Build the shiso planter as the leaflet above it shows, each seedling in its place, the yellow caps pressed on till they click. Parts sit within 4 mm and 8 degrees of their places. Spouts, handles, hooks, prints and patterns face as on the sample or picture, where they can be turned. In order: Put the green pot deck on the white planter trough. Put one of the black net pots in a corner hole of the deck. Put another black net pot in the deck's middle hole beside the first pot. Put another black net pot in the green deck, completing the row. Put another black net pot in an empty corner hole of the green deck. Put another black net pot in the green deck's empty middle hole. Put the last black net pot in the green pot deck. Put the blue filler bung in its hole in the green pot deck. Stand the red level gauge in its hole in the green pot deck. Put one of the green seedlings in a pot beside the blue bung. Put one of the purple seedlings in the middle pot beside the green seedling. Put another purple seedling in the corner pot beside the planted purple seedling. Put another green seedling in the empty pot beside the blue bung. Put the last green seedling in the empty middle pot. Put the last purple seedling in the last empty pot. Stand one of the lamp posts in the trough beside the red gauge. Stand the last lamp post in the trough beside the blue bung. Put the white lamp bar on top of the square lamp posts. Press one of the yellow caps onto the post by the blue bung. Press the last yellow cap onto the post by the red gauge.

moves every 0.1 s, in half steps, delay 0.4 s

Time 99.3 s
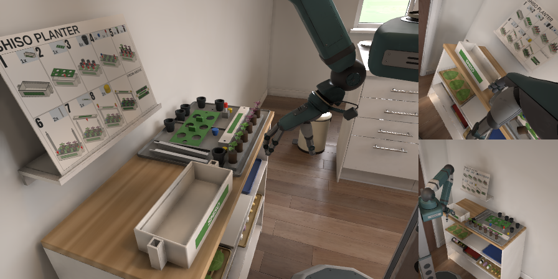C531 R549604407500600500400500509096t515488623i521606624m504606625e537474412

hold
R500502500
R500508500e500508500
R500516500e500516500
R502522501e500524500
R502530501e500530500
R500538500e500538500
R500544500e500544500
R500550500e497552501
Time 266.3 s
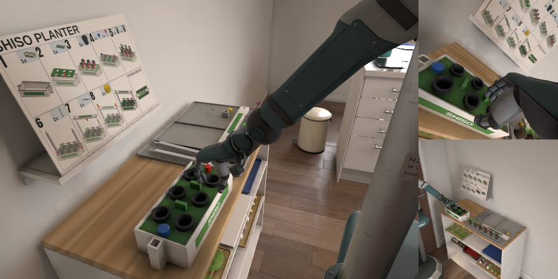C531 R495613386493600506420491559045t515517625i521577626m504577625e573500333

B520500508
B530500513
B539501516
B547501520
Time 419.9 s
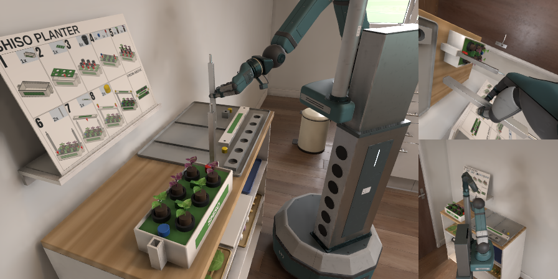C531 R499579460408537515484500401004t516533624i516560626m507544565e609502515

R493482514
R496492511t499507498
R498496506
hold
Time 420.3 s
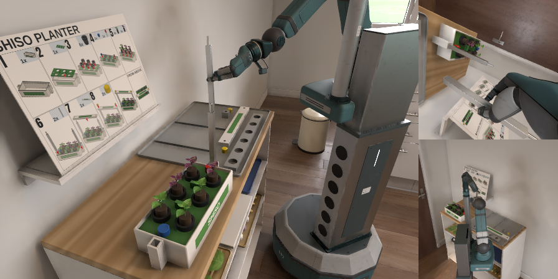C531 R497567462409537517482500402004t516533624i516560626m507544565e615499518

R499500502
hold
hold
hold
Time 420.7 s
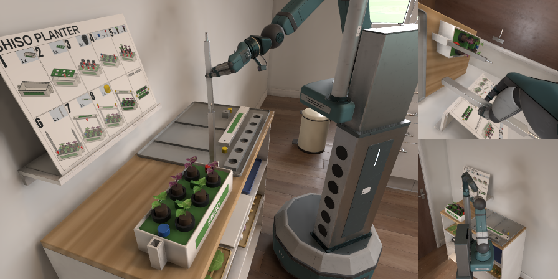C531 R496566464409537518481500402004t516533624i516560626m507544565e616498519

B498500498
B493500494
B486500488
B478500484
B471500481
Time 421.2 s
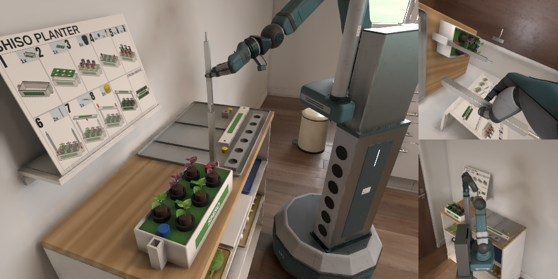C531 R496566464409537518481500402004t515533624i516560626m507544565e616498519

B464500477
R500498500500500500500 B457500471
B451500464
R500500500 B446501457
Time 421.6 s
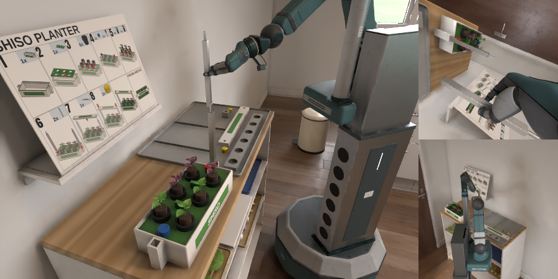C531 R495566468411537525473500404004t515533624i516560626m507544565e618498513

B442501450
B438501446
R500500500 B435502442
B431502436
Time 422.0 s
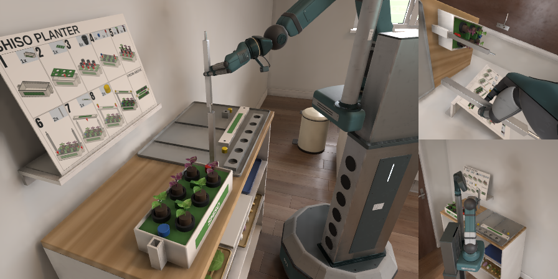C531 R495566467414537534463500407004t515533624i516560626m507544565e622498502

B430503435
R500500500 B429503433
B429503432
B430504433
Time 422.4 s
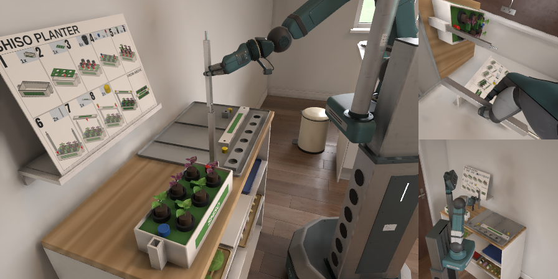C531 R496566468421537549448500415004t515533624i516560626m507544565e626498481

B432504434
B433503437
B436503441
B440503443
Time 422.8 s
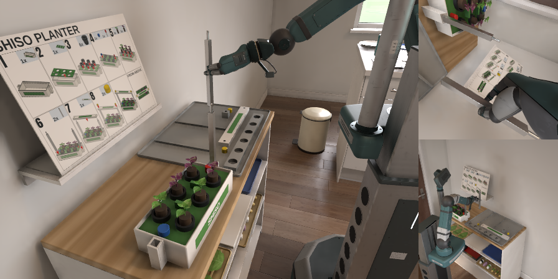C531 R496566470432537563432500427004t515533624i516560626m507544565e627498456

B445503447
B450502453
B455502459
B462502465
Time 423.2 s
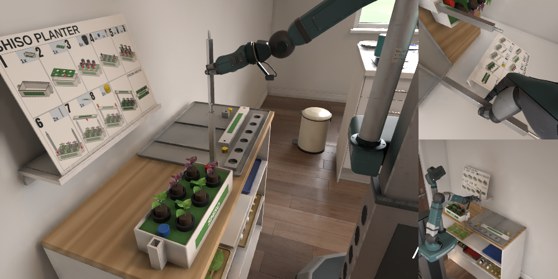C531 R497566472445537575419500441004t515533624i516560626m507544565e623498434

B469501471
R501498503 B476501479
R500498500 B483501485
R499500497 B491501491
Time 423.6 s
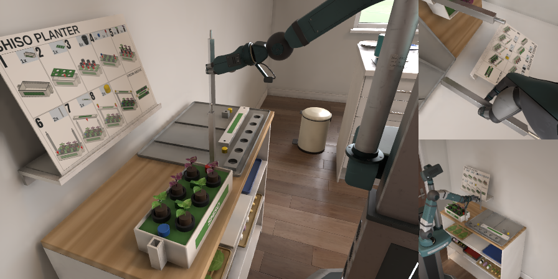C531 R498566473457537583411501454004t515533624i516560626m507544565e616498414

B498501499
B500501507
B500501518
B500501531
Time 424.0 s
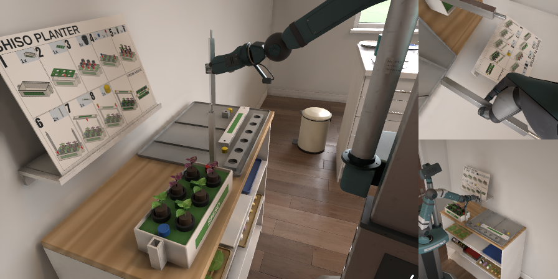C531 R498566473461537584409500458004t515533624i516560626m507544565e613498409

R499498497 B500501543
R501498498 B500501552
B500501559
B500501566
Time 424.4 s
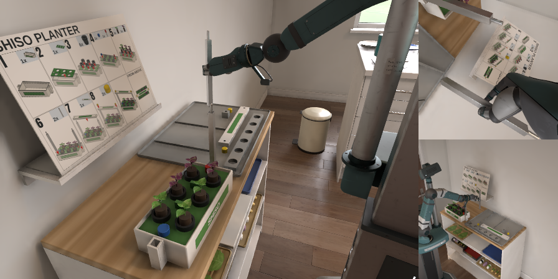C531 R494566468458537583411500454004t515533624i516560626m507544565e612498408

R500500500 B500501572
B500501576
R501500498 B500501578
B499501577
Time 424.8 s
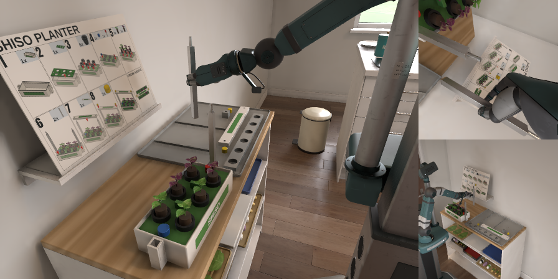C531 R482566443445537574420500440004t515533624i516560626m507544565e608498404

B499501576
B499501574
B499501569
B499501562
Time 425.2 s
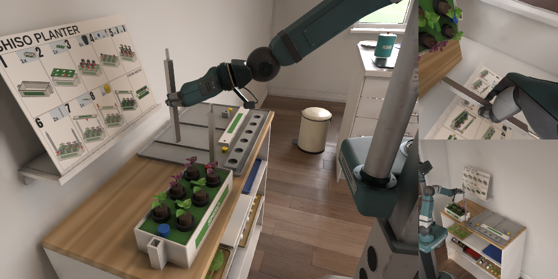C531 R472566407429537560436500423004t515533624i516560626m507544565e604498398

B499501554
R500498500 B499501545
B499501535
R501500503 B500501524
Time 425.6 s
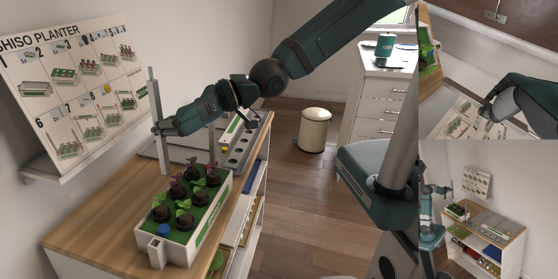C531 R471566367417537541456500410004t515533624i516560626m507544565e601498389

R501500503 B500501513
hold
hold
R500500500
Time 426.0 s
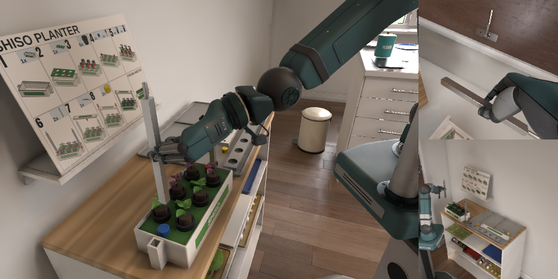C531 R473566350413537532465500406004t515533624i516560626m507544565e600498386

hold
hold
hold
R493504502502500501500 B500500500
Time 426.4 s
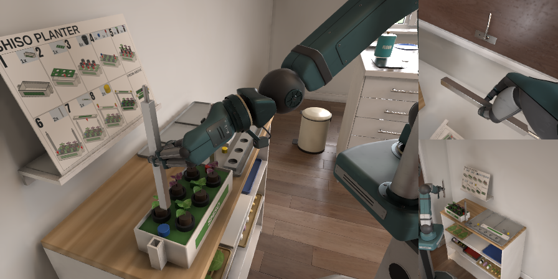C531 R474566348413537531467500406004t515533624i516560626m507544565e600498385

R485510505
R476526507504502501500
R471542509506500502500
R472558507
R478566507504500501500
